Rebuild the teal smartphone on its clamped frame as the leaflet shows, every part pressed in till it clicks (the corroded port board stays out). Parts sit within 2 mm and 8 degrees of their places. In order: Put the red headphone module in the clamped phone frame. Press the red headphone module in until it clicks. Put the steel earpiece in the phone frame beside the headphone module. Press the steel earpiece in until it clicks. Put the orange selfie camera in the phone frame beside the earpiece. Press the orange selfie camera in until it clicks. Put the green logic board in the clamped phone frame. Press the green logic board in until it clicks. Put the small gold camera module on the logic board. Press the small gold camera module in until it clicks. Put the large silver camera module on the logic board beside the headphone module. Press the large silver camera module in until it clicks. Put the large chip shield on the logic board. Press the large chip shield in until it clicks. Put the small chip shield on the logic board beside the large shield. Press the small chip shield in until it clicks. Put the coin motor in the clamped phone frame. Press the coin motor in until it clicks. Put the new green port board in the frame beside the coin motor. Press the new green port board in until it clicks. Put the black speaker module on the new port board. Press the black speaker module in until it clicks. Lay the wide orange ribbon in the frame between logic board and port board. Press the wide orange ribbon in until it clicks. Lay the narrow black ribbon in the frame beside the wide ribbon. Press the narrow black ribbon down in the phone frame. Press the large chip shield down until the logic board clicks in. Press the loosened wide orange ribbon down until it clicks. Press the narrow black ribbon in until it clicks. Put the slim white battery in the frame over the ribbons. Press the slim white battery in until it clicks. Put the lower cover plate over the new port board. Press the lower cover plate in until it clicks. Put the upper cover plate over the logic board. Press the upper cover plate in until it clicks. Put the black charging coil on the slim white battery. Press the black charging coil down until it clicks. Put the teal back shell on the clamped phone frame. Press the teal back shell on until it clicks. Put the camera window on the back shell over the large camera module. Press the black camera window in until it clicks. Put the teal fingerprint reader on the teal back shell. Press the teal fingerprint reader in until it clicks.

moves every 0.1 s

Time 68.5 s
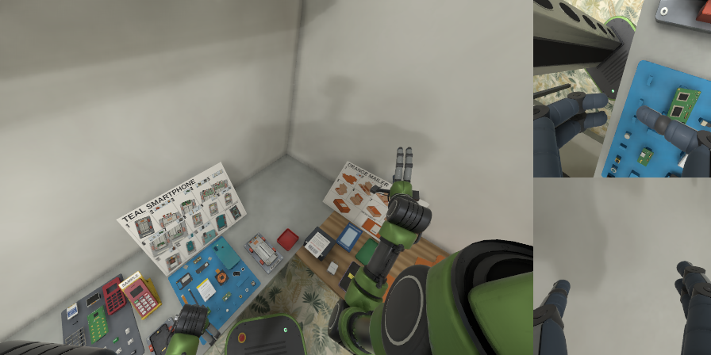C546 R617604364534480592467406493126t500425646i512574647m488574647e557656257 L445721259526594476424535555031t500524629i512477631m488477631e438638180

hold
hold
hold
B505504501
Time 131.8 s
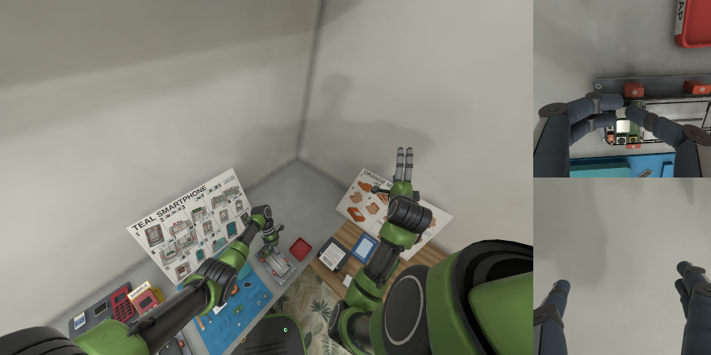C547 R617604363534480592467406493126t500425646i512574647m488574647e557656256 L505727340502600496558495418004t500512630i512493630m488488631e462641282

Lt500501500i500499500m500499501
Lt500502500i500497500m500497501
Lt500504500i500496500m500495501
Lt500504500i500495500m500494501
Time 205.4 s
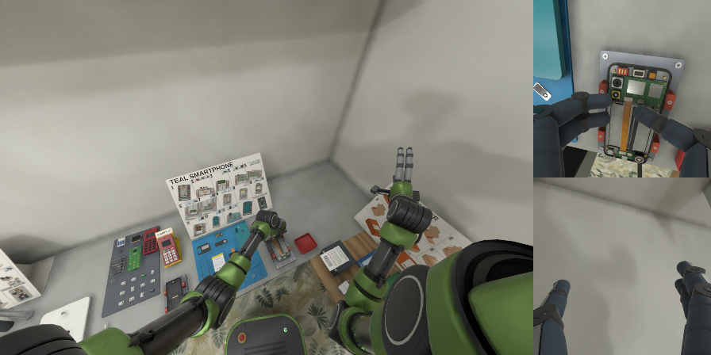C547 R617604363535480592467406493126t500425646i512574647m488574647e556656256 L508723350486599494589516542024t500521630i512480631m488480631e461647271

hold
hold
hold
L494500503
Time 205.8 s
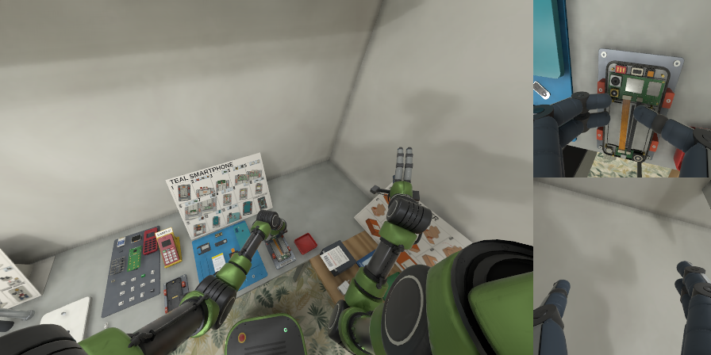C547 R617604363534480592466406493126t500425646i512574647m488574647e557656256 L509723350486599494589515542024t500521630i512480631m488480631e462647271

L490501507
L487502510
L488503508
L492504505
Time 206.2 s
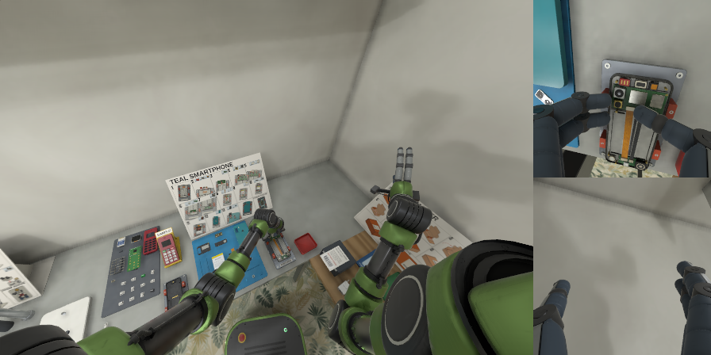C547 R617604363534480592467406493126t500425646i512574647m488574647e557656256 L505724353486599493589515542024t500521630i512480631m488480631e461646273

L496504502
L498504500500500500500
L499505499
L499506499
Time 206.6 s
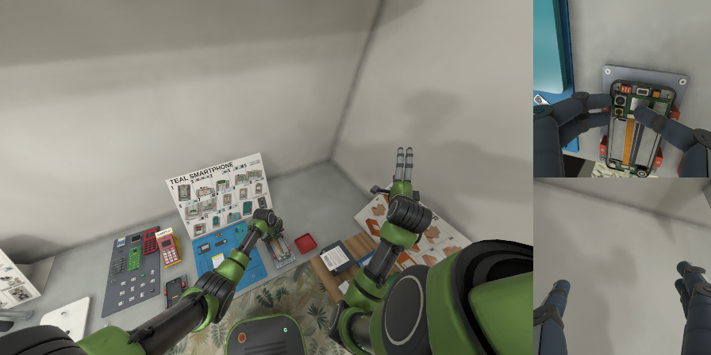C547 R617604363534480592467406493126t500425646i512574647m488574647e557656256 L504725354486599493589515542024t500521629i512480631m488480631e461645274

L499506499
L499507498
L498508498
Lt500503503
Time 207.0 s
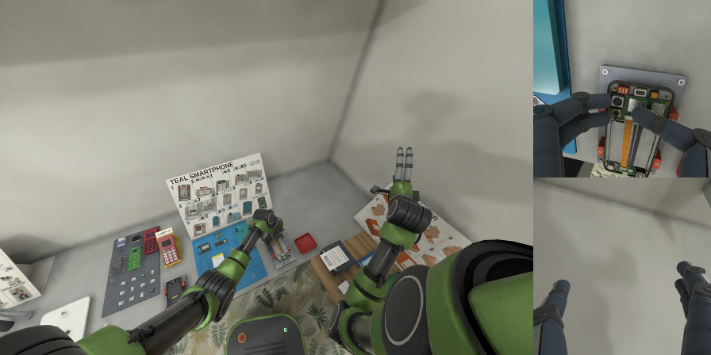C546 R617604363534480592467406493126t500425646i512574647m488574647e556656257 L505726354487599494589515542021t500518627i512480631m488480631e461645275

hold
Lt500505505
Lt500506505
hold
Lt500508506
L497507497
L497509497t500509506
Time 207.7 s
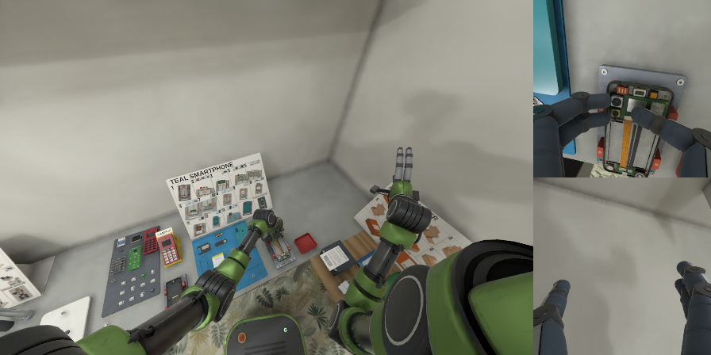C546 R617604364534480592467406493126t500425646i512574647m488574647e557656257 L505726355487599494590514542021t500518627i512480631m488480631e461645275

hold
Lt500510507
L496509497t500511507
hold
Lt500512507
Lt500513508
L497508497t500514508
L497502497
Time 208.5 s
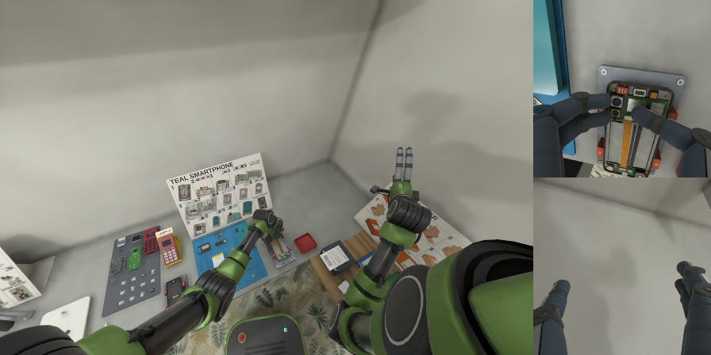C546 R617604364534480592467406492126t500425646i512574647m488574647e557656257 L505726355487599495590514542021t500518628i512480631m488480631e461645276

L497496497t500515508
L497493498
L500492498t500513505
L508494492
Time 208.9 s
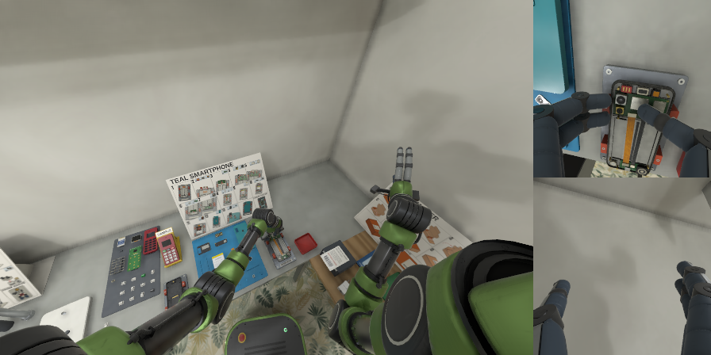C547 R617604363534481592466406493126t500425646i512574647m488574647e557656256 L505724354487599494590515542031t500528634i512480631m488480631e461646274

L516495486t500504500
L514496487t500494497
L508497492t500490495
Lt500490495
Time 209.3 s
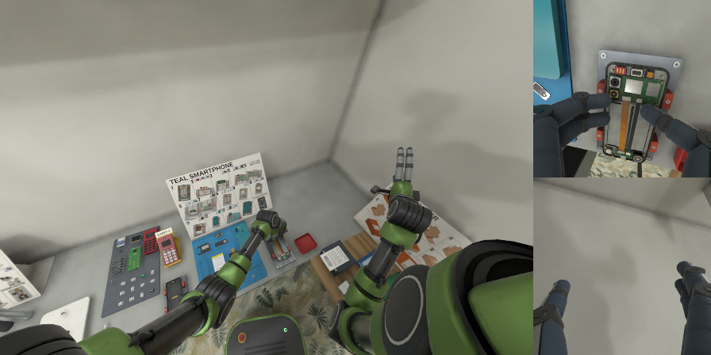C546 R617604363534480592467406493126t500425646i512574647m488574647e556656256 L509723350486599493589516542030t500527633i512480631m488480631e461646272

hold
hold
hold
L494500498
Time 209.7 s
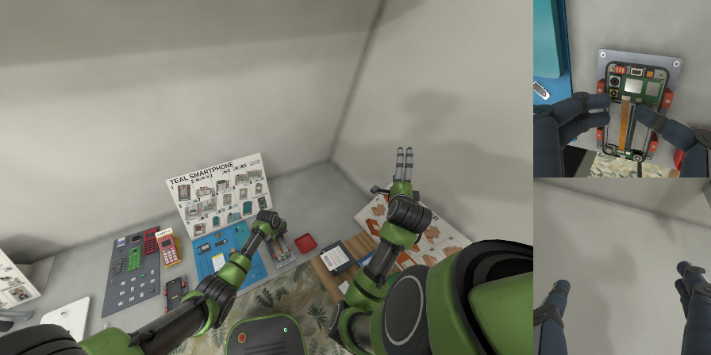C547 R617604363534480592467406493126t500425646i512574647m488574647e557656256 L509723350486599493589516542024t500522630i512480631m488480631e462646271

L489500498
L486502497
L487504498
L492505498
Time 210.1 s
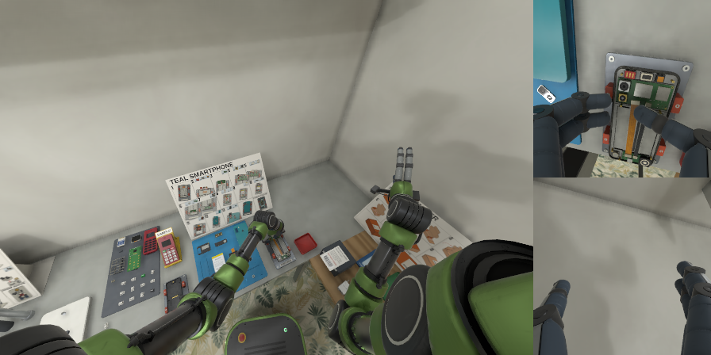C547 R617604363534480592467406493126t500425646i512574647m488574647e557656256 L505724350486599493589516542024t500521630i512480631m488480631e460647270

L496505499
L499505499
L499504499
hold
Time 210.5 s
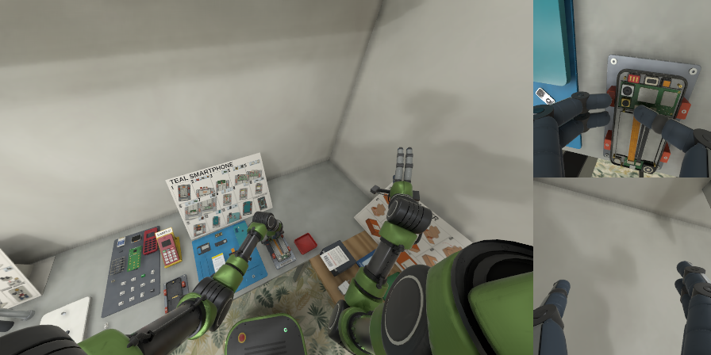C547 R617604363534480592467406493126t500425646i512574647m488574647e557656256 L504726350486599493589516542024t500521629i512480631m488480631e459647270

L499501499
hold
L500500500
hold
L501500500
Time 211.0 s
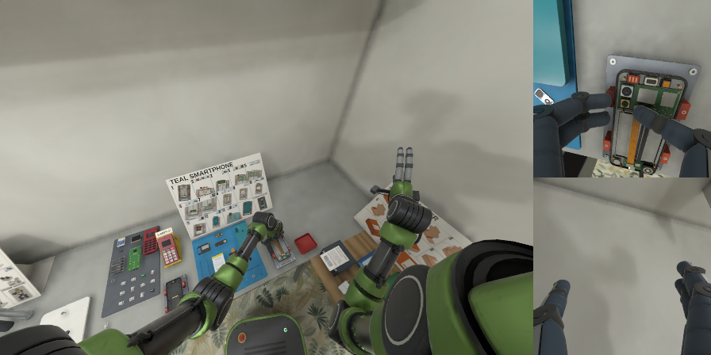C546 R617604363534480592467406493126t500425646i512574647m488574647e557656256 L504726350486599493589515542023t500521629i512480631m488480631e460647271

hold
Lt500501501
L499498499
L499496499
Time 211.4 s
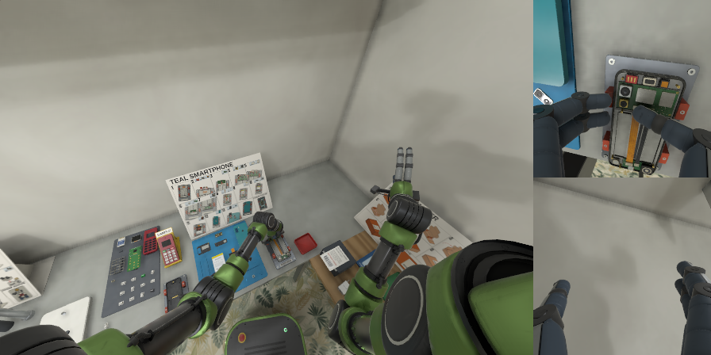C547 R617604363534480592467406493126t500425646i512574647m488574647e557656256 L505726350486599493589515542023t500521629i512480631m488480631e460647271

L499494499
L503492495
L524492475
L543492455
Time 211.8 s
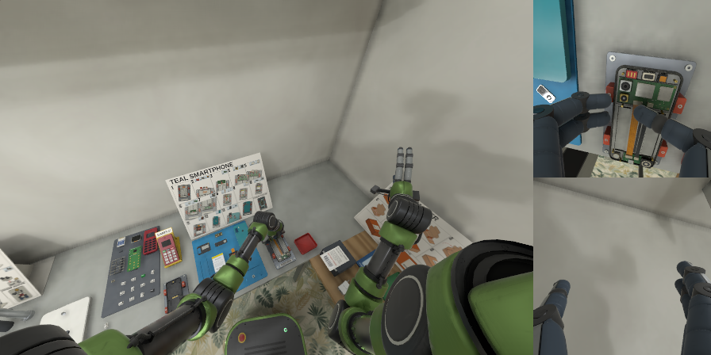C547 R617604363534480592467406493126t500425646i512574647m488574647e557656256 L507724348486599493589515542024t500521630i512480631m488480631e460648269

L540494457
L523497474
L507499490
hold
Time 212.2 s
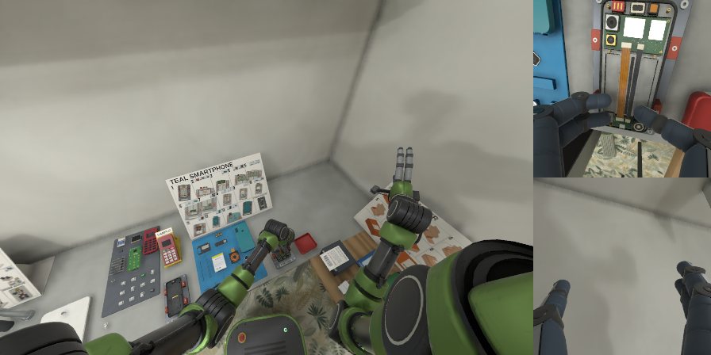C546 R617604363535480592467406492126t500425646i512574647m488574647e556656257 L517722338486599494589516542024t500521630i512480631m488480631e461650263

hold
hold
L504499488
L509499478
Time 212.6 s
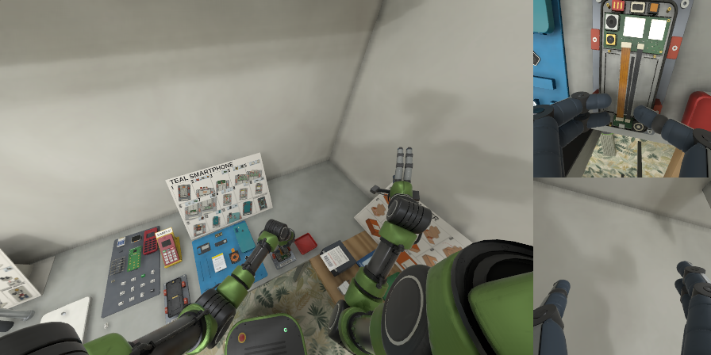C547 R617604363534480592467406493126t500425646i512574647m488574647e557656256 L517722337486599493589515542024t500521630i512480631m488480631e461650262

L510499474
L509499478
L505499487
hold
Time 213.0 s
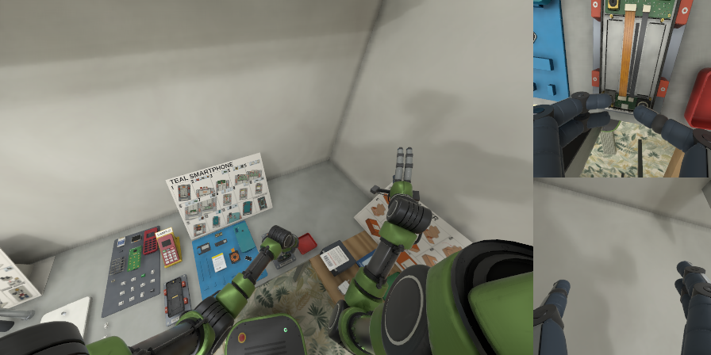C546 R617604363534480592467406493126t500425646i512574647m488574647e557656257 L521722330486599493589515542024t500521630i512480631m488480631e460651258

hold
hold
hold
hold
L493501498
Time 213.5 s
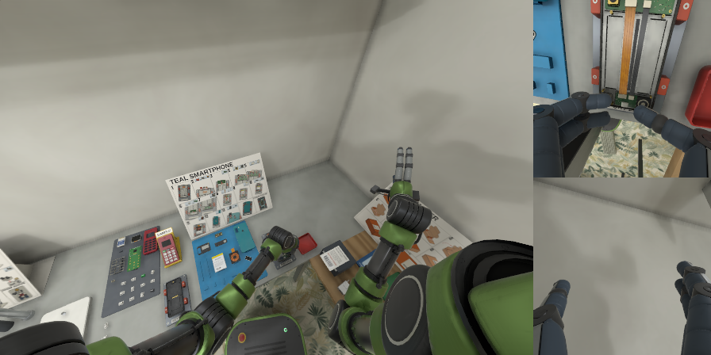C546 R617604363534480592467406493126t500425646i512574647m488574647e557656256 L521722329486599493589516542024t500521630i512480631m488480631e460651258

L486503497
L483505496
L485506496
L490506497
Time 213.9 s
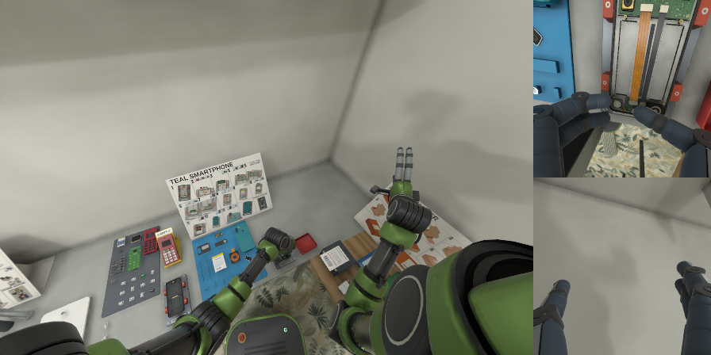C546 R617604363534480592467406493126t500425646i512574647m488574647e557656256 L516724328486599493589515542024t500521630i512480631m488480631e458652256

L495505498
L498504499
L500504499
L500503500
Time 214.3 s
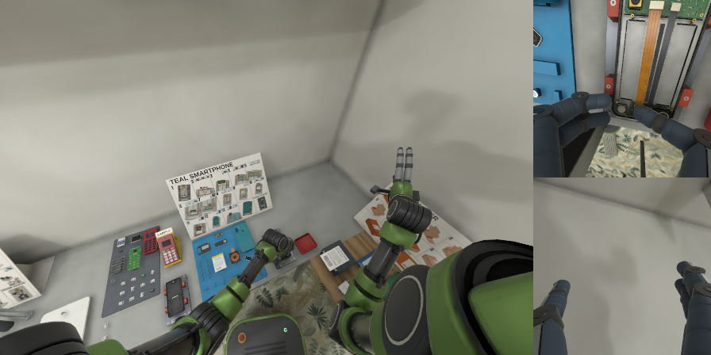C546 R617604363534480592467406493126t500425646i512574647m488574647e557656256 L515726328486599493589516542024t500521630i512480631m488480631e457653255

hold
L499501499t500501500
L498501499
hold
L498500498
L498500498t500502502
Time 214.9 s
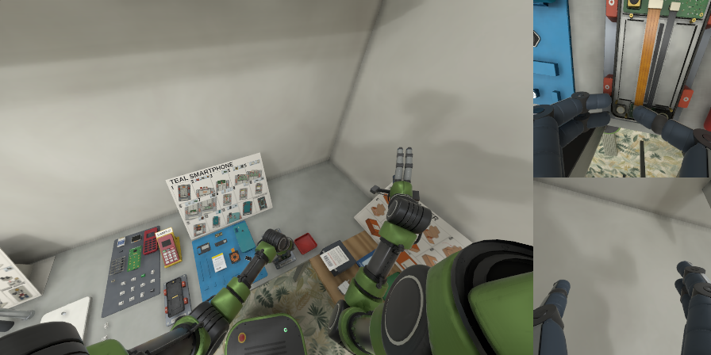C546 R617605363534480592467406493126t500425646i512574647m488574647e557656256 L515726328486599493589515542023t500520629i512480631m488480631e457653255

hold
L498499499
L498497499
L499495499
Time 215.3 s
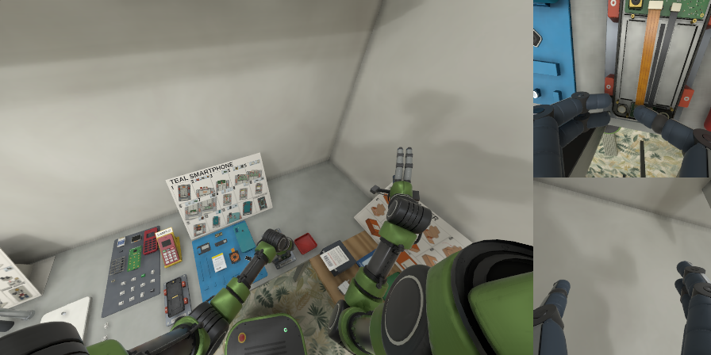C546 R617604363534480592467406493126t500425646i512574647m488574647e557656256 L515726328486599493589515542024t500522630i512480631m488480631e457653255

L499493503
L500493524t500499500
L500493545t500499499
L500495542
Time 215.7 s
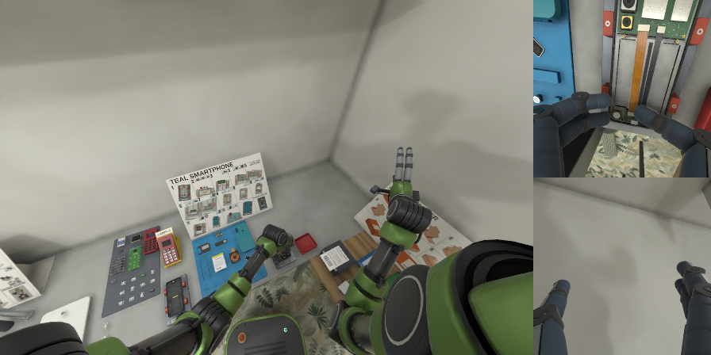C546 R617604363534480592467406492126t500425646i512574647m488574647e557656257 L515724335486599493589516542024t500522630i512480631m488480631e460651261

L499497525
hold
hold
hold
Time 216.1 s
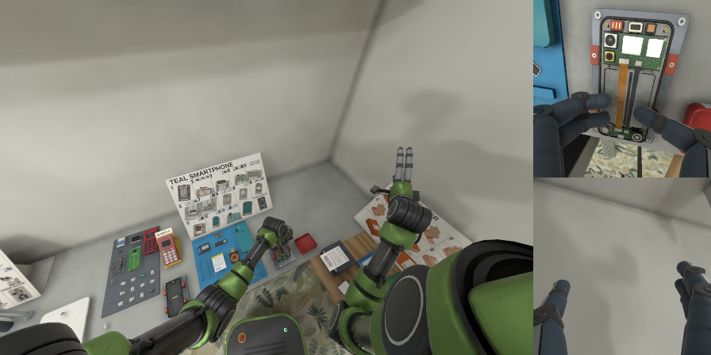C547 R617604363534481592467406493126t500425646i512574647m488574647e556656256 L515723341486599493589516542024t500521629i512480631m488480631e461649265

hold
L491499506
L484499513
L477500518
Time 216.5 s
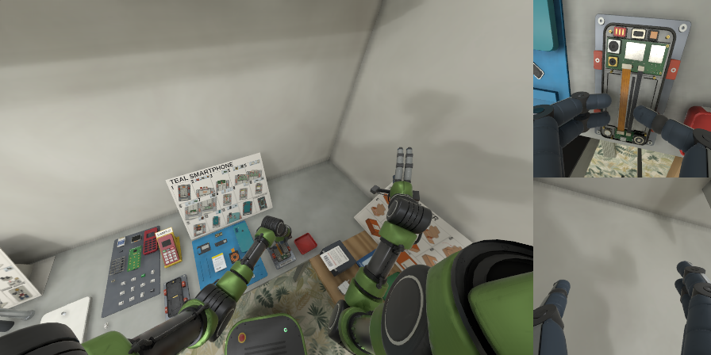C546 R617604363534480592467406493126t500425646i512574647m488574647e556656256 L513723343486599493589516542024t500521629i512480631m488480631e461649266

L476501519
L478502516
L482503513
L488504507
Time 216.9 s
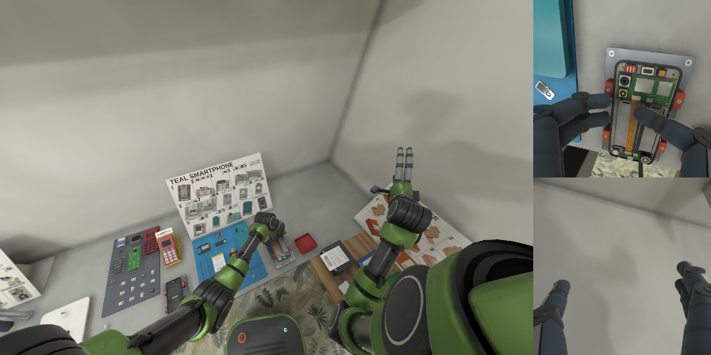C547 R617604363534480592467406493126t500425646i512574647m488574647e557656256 L506724349486599493589516542024t500521629i512480631m488480631e460648269

L494504503
L498504501
L499504500
hold
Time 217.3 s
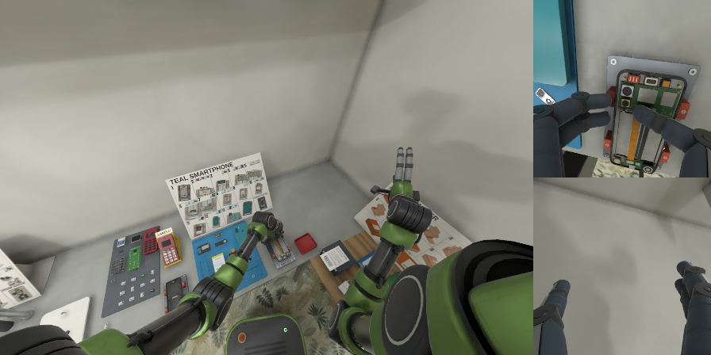C547 R617604363534480592467406493126t500425646i512574647m488574647e557656256 L504726350486599493589516542024t500521629i512480631m488480631e460647271

hold
L500500499500501500500
hold
L501500500500502500500
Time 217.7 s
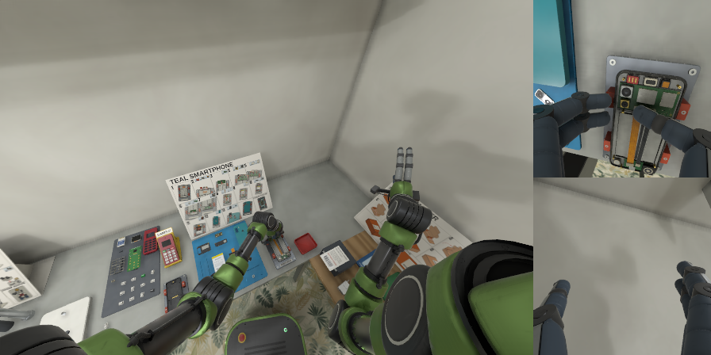C547 R617604363534480592467406493126t500425646i512574647m488574647e557656256 L504726350486599493590516541023t500521629i512480631m488480631e460647271

L501500500500502500500
hold
Lt500501501
L499498499
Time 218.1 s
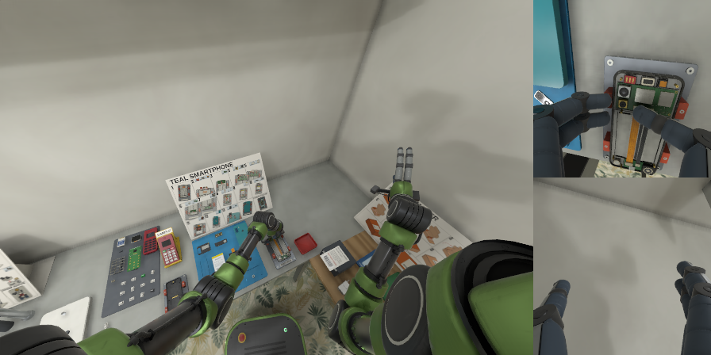C547 R617604363534480592467406493126t500425646i512574647m488574647e557656256 L505726350486599493590516540023t500520629i512480631m488480631e460647271

L499496499
L499495499
L499494499
L499494499
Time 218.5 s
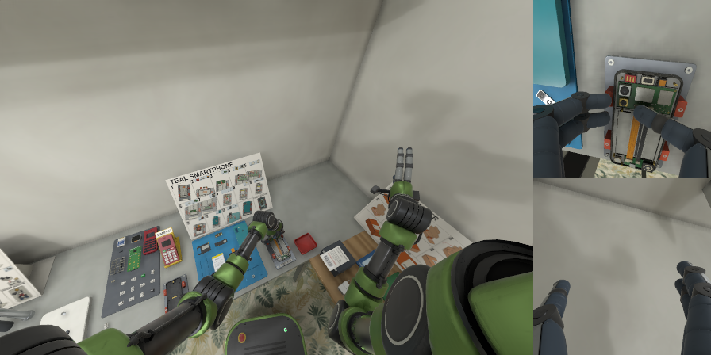C547 R617604363534480592467406493126t500425646i512574647m488574647e557656256 L505725350486599493590516540024t500521630i512480631m488480631e460647271

L502493496
L519495481
L536496467
L534498469
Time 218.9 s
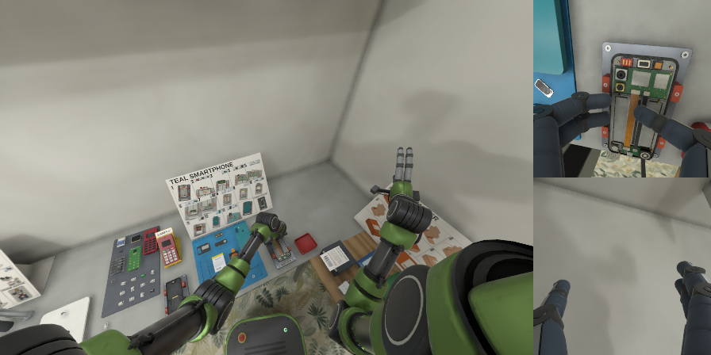C547 R617604363534480592466406493126t500425646i512574647m488574647e557656256 L510723345486599493590516540024t500521630i512480631m488480631e461648268

L519499481
L506499493
hold
hold
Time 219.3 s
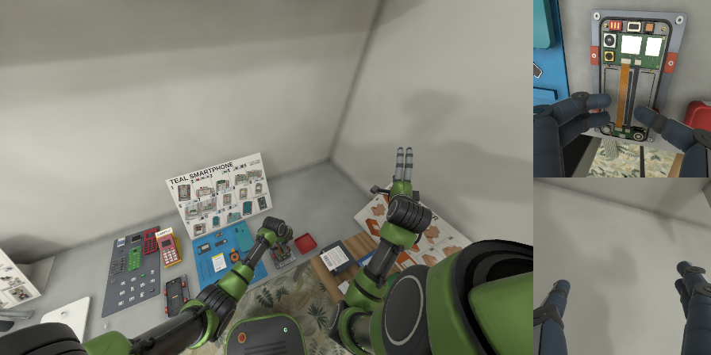C546 R617604363534480592467406493126t500425646i512574647m488574647e556656256 L515723341486599494590516540024t500521630i512480631m488480631e462649266

L499499499
L496500498
L490501495
L486503494
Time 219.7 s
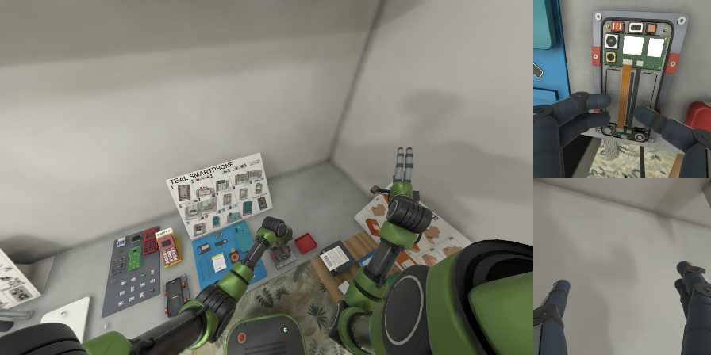C547 R617604363534480592467406493126t500425646i512574647m488574647e556656256 L514723341486599493590516540024t500521630i512480631m488480631e461649265

L485505494
L488506495
L493505497
L497505498
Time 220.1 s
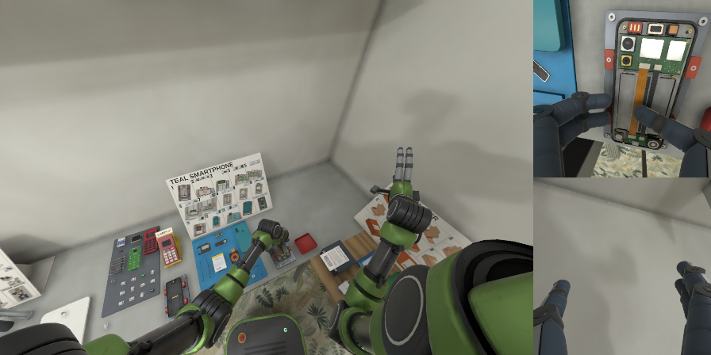C546 R617604363534480592466406493126t500425646i512574647m488574647e557656256 L510725339486599493590516540024t500521630i512480631m488480631e459650263

L499505499
L499504499
L499505499
L499506499t500501500
